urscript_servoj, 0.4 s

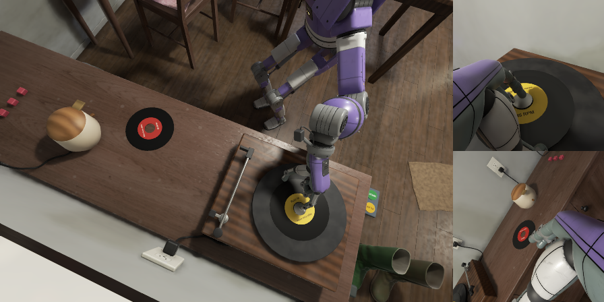R joints 88 48 -15 125 -91 77 -78, 474 -87 309, -7 96 -28, 93 -4 -37, 96, tips 15 -12 123, 21 106 124, 4 106 125, -13 107 122. L joints 44 55 29 101 18 -97 80, 463 632 118, 47 5 -88, 9 -100 -1, 48, tips 15 -6 121, 15 -95 122, 6 -45 63, -10 -43 56. Torso joints 304. Camera 698 635 728, -16 -29 -94, -92 38 4
servoj([1.5297, 0.8462, -0.2564, 2.1784, -1.5957, 1.3439, -1.3534]) # right
rq_move(0) # right
set_thumb([0.015, -0.012, 0.123]) # right
set_index([0.021, 0.106, 0.124]) # right
set_middle([0.004, 0.106, 0.125]) # right
set_ring([-0.013, 0.107, 0.122]) # right
servoj([0.7749, 0.9661, 0.5003, 1.7546, 0.3153, -1.6919, 1.4038]) # left
rq_move(127) # left
set_thumb([0.015, -0.006, 0.121]) # left
set_index([0.015, -0.095, 0.122]) # left
set_middle([0.006, -0.045, 0.063]) # left
set_ring([-0.010, -0.043, 0.056]) # left
set_torso([0.304])

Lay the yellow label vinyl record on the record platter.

servoj([0.8052, 1.0409, 0.5677, 1.8978, 0.3889, -1.8366, 1.3279]) # left
rq_move(91) # left
set_thumb([0.015, 0.006, 0.125]) # left
set_index([0.014, -0.100, 0.125]) # left
set_middle([0.006, -0.043, 0.072]) # left
set_ring([-0.010, -0.040, 0.065]) # left
